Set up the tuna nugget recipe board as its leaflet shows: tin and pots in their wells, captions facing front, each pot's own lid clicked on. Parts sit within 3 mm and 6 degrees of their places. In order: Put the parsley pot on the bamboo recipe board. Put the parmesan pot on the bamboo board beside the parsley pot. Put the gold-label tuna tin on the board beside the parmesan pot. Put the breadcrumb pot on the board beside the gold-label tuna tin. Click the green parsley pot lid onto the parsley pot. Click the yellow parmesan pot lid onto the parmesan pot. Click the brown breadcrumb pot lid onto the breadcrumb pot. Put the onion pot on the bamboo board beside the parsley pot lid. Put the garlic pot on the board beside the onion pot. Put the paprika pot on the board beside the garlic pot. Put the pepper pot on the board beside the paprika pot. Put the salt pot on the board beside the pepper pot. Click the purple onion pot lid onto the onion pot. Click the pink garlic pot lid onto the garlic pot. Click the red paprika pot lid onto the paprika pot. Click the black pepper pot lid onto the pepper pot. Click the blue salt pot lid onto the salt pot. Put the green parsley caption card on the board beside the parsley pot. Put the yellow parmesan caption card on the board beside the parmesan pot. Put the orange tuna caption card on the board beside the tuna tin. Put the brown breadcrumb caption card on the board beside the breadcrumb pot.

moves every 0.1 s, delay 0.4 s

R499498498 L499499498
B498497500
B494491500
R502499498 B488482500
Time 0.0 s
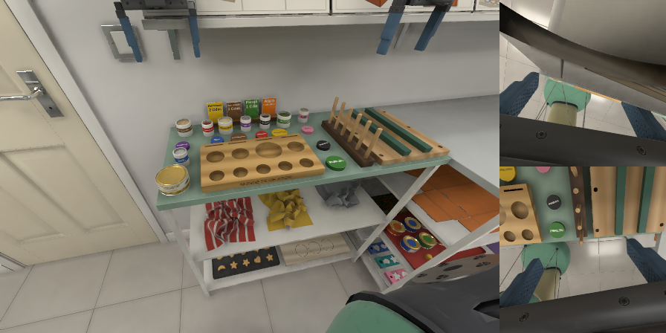C542 R589523378500600500594500533110e668486281 L455524367500600500594500533110e354486293

B482473500
L504497498 B477466501
B473459500
B470455500
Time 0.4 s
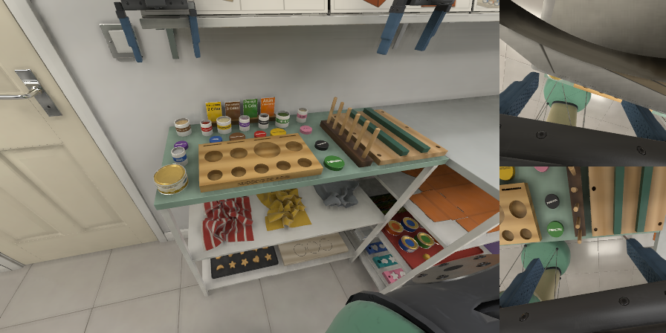C542 R589523378500600500594500533110e669486281 L456524367500600500594500533110e355486293

B468451500
B468451500
B467451500
B470455500
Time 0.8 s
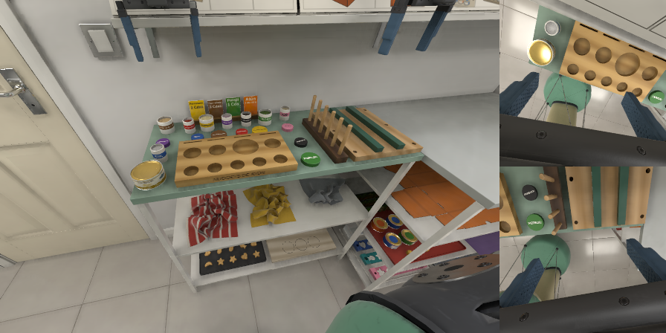C542 R589523378500600500594500533110e667487282 L456524367500600500594500533110e353486294

B472458500
B476464500
B482472500
B487480500
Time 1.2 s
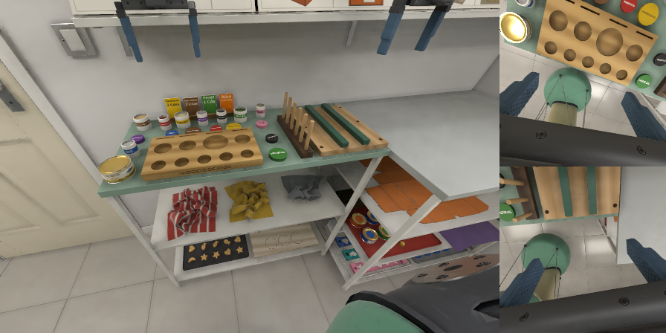C542 R589523378500600500594500533110e668486281 L455524367500600500594500533110e354486293

B493490500
hold
hold
hold
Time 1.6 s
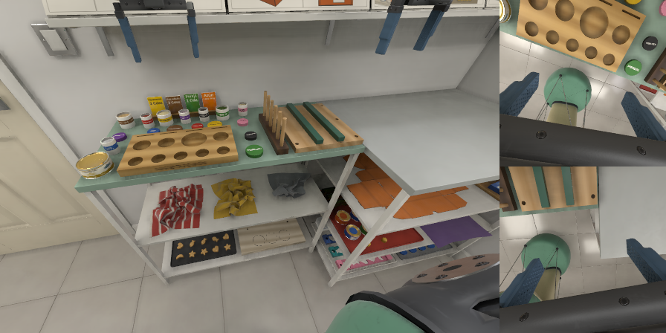C542 R588523378500600500594500533110e667485282 L455524368500600500594500533110e353487293

hold
hold
hold
hold
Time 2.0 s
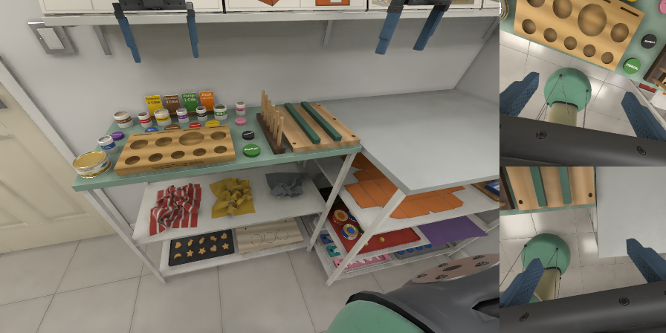C542 R588523378500600500594500533110e669485281 L455524367500600500594500533110e355487293

hold
L499499498e502508508
Le500520515
Le499527519
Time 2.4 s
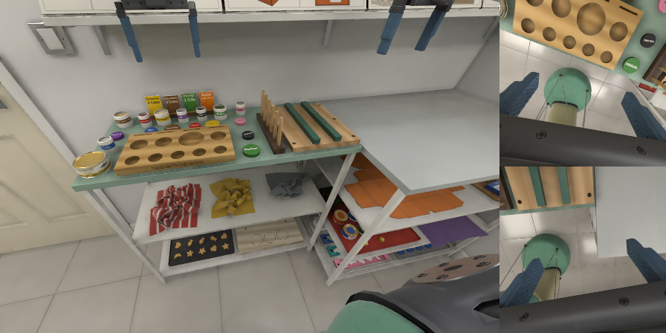C542 R589523378500600500594500533110e668486281 L455524367500600500594500533110e354486293

Le500528519
Le501530519
Le502530519
Le503530519
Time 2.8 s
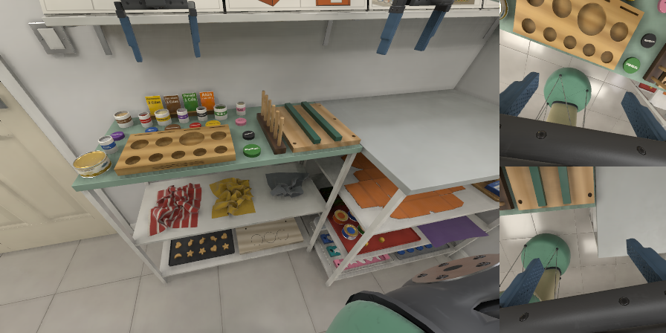C542 R589523378500600500594500533110e669486281 L456524367500600500594500533110e353493297

Le504528518
hold
hold
hold
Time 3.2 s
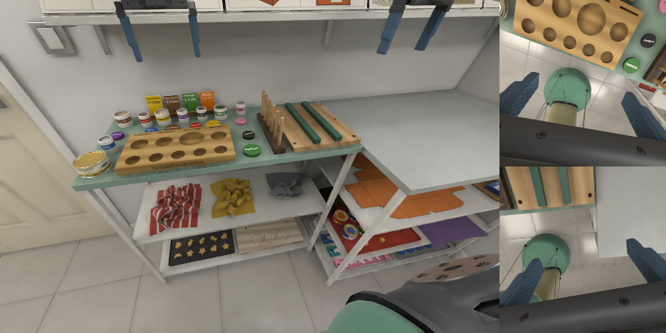C542 R589523378500600500594500533110e669486281 L456524367500600500594500533110e353502302

R500498498 L501503504e504497502
L502508511501500500500e506487499
L503515521503501501500e508481498
L504522530505502501500e512491506
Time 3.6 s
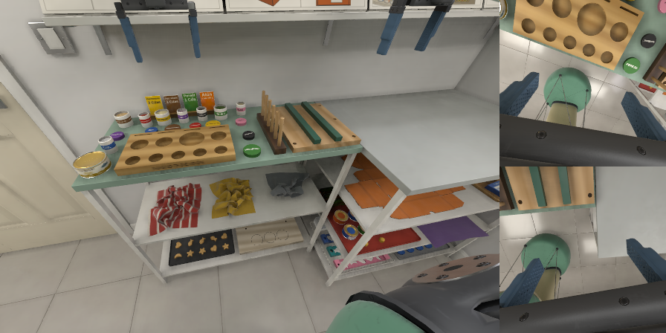C542 R589523378500600500594500533110e669486281 L456524367500600500594500533110e353509305

L505528534507502502500
L506533537508502502488
L506534537509502502500
L506535535510502502470
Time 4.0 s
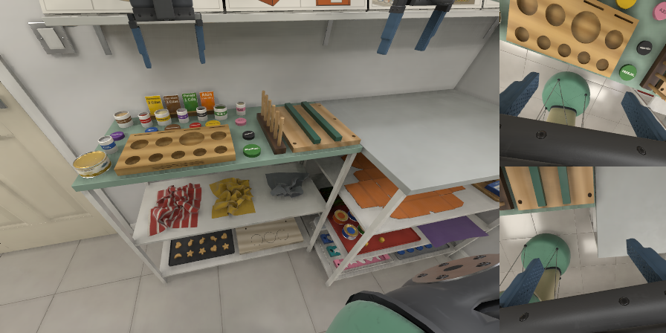C542 R589523378500600500594500533110e669486281 L457531377499600503595500532110e356502305

L507537534510502502500e512518517
L508538533511503503488e513517517
L507537533511503503500e513519517
L507537535511503502500e514521517
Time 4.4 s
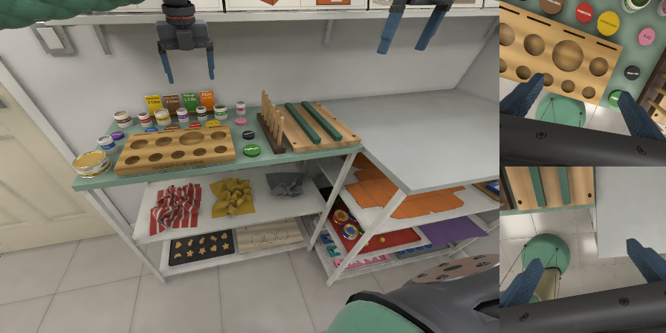C542 R589523378500600500594500533110e668486281 L460546393496599516596500529080e360509311

L507535537511503502500
L507532539510502502500
L507526541509502502500
L506524544509502502500e523518519
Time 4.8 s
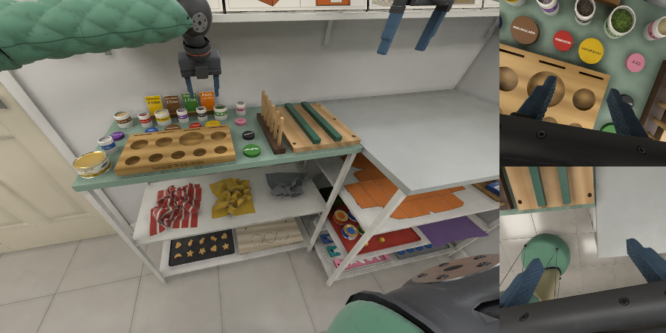C542 R589523378500600500594500533110e668486281 L464563408493595530597500525068e365515318

L505518543508502502500e524516518
L504512539506502501500e524515517
L502508529504501501500
L501504519503500501500
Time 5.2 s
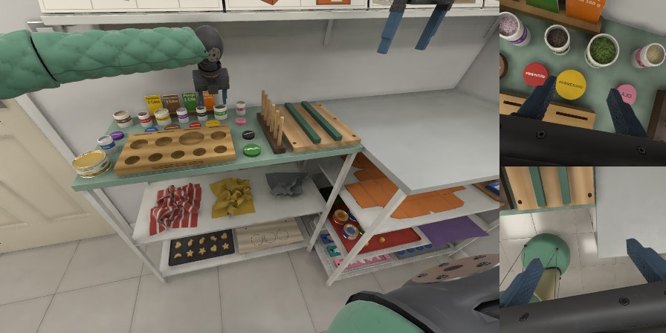C542 R589523378500600500594500533110e668486281 L467576427491590543598500521068e373523324

L500501508502500500500
L499499501
L499498499
hold
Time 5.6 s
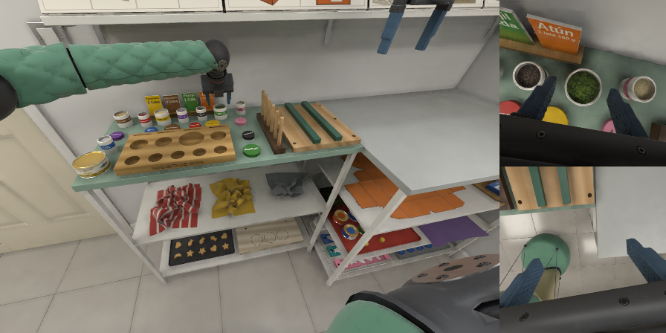C542 R589523377500600500594500533110e668486280 L468581441489587548598501520068e380527329

hold
hold
L500497498
hold
hold
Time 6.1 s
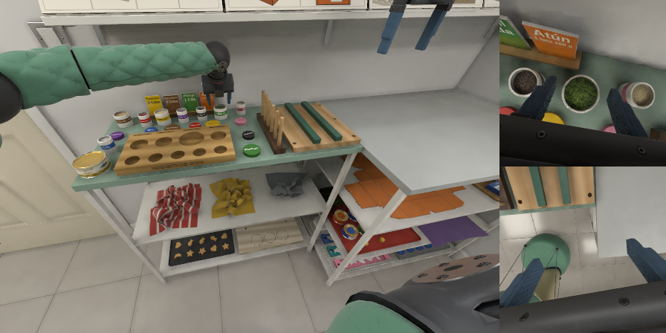C542 R589523377500600500594500533110e668486281 L468581441490587549598500520068e380527329

L499498498
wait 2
L499504500
L499511500501501499500
L500516500
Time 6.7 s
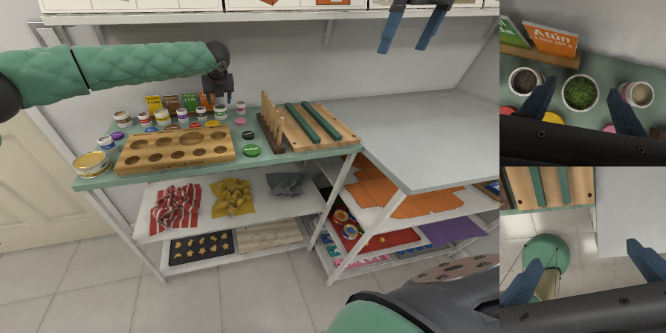C542 R589523377500600500594500533110e668486281 L468581441490587549598500520068e380527329

L499516499500500500500e506510505
L500514498
L500509498
hold
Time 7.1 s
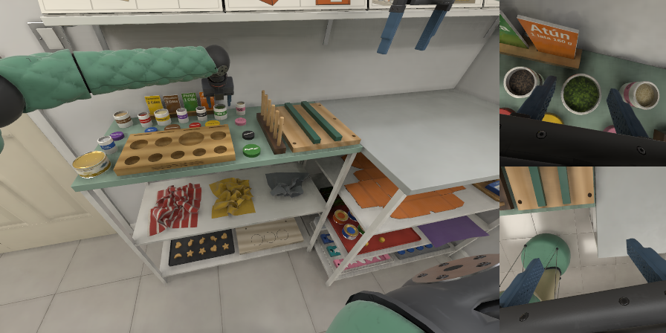C542 R589523378500600500594500533110e668486281 L468586442491586550598500519068e379530329

L499500499
L499498499500500500476
hold
hold
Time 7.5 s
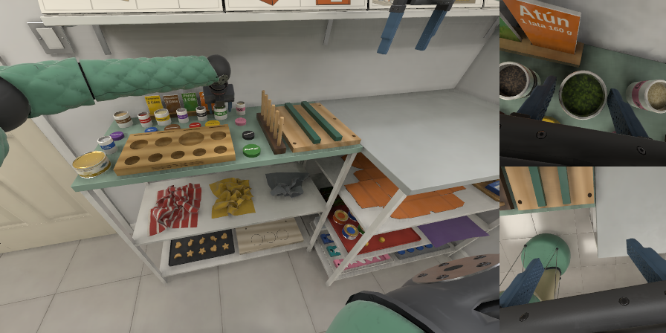C542 R589523377500600500594500533110e668486281 L468591441490587549598500519068e379531330

hold
hold
hold
L499491498
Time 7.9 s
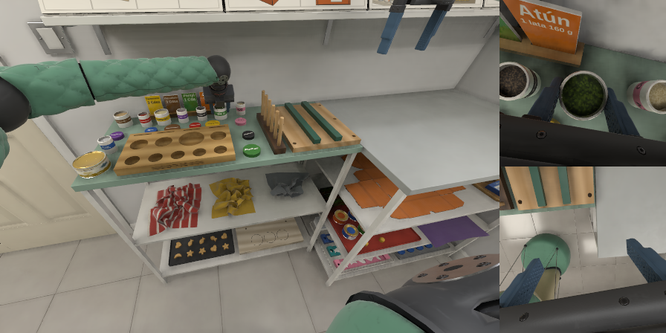C542 R589523377500600500594500533110e668486281 L468591441490587549598500519054e379532330

L498483496
L494475488
L489470479e488487491
L480471470e477486484
L474477463e470489479
L470485461e467495477
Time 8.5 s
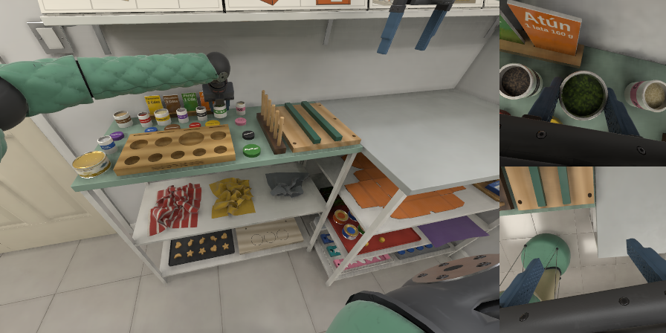C542 R589523377500600500594500533110e668486280 L468586440490587549598500519053e377529328

L467490461e466497475
L464496462e464500472
L463500463e465503471
L461501463e465505469
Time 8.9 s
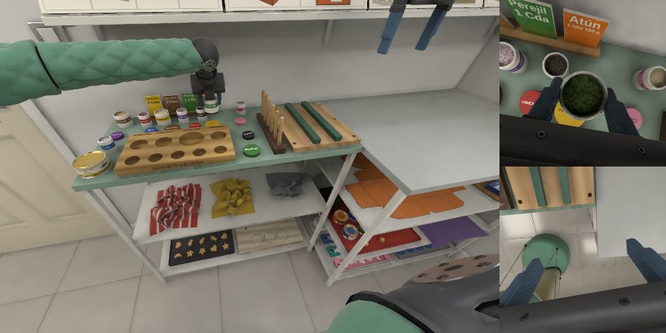C542 R589523377500600500594500533110e668486281 L459575427490586550598500519053e363522318

L461503465e467507469
L460505466e467509467
L459506466e468509465
L459507467e469510463
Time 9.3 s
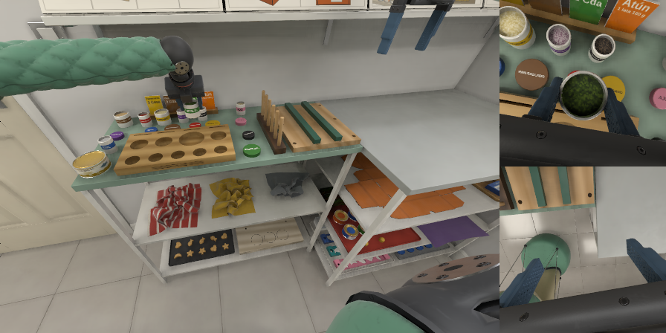C542 R589523378500600500594500533110e669486281 L443575411491586550598500519053e346522304

L460507468e471510462
L463507470e475509464
L466506472e478509466
L476506480e486507477
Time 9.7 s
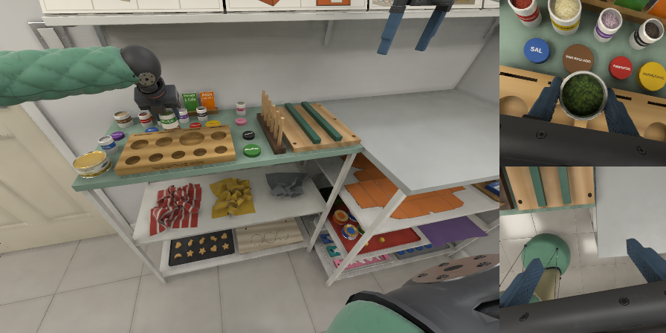C542 R589523378500600500594500533110e669486281 L428577398490586549598500519053e335524291

L485505487
L494501494
L498499498
hold
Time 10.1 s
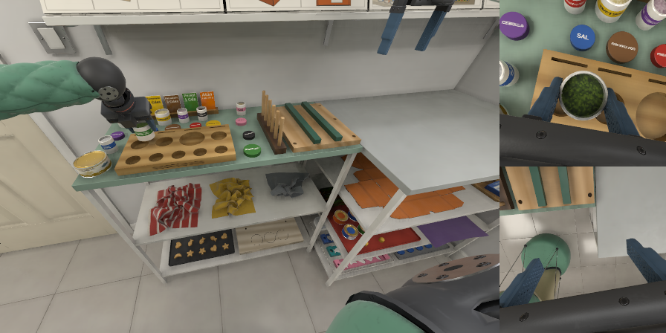C542 R589523378500600500594500533110e669486281 L410581384491586549598500519053e322528272

hold
L500502498
L500506499
L500508499501500500500
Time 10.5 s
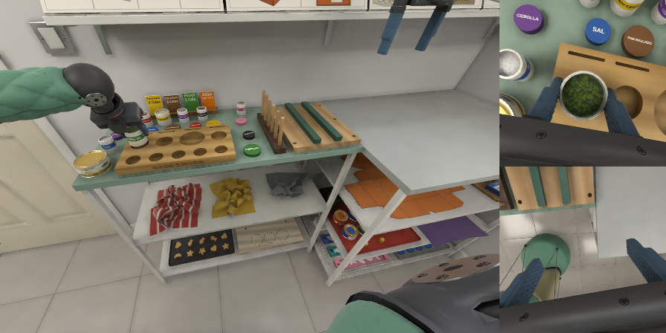C542 R589523378500600500594500533110e669486281 L408582382490587549598500519053e320529270

L500509499
L500508499
L499505499
L499502499
